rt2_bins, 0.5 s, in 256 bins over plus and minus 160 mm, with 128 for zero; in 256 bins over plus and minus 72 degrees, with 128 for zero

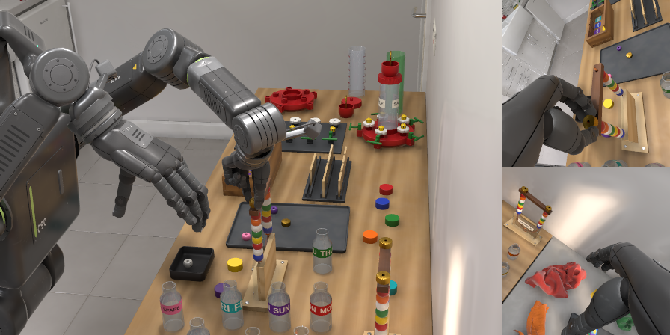R 437 -303 432, 0 0 -100, 100 0 0, 96, tips 15 -12 123, 21 106 124, 4 106 125, -13 107 122, -28 104 102. L 488 64 245, -1 1 -100, 46 -89 -1, 13, tips 15 -32 124, 24 -60 125, 5 -61 125, -10 -40 63, -21 -39 57. Base. Camera 745 -1081 914, -20 87 -46, 98 20 -5

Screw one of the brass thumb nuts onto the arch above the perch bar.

0 128 128 128 128 128 128 0 128 128 128 128 128 128 128 128 128 128 128 128 128 128 128 128 128 128 127 128 25 255 128 128 128 128 128 128 128 129 128 128 128 125 128 128 126 128 128 128
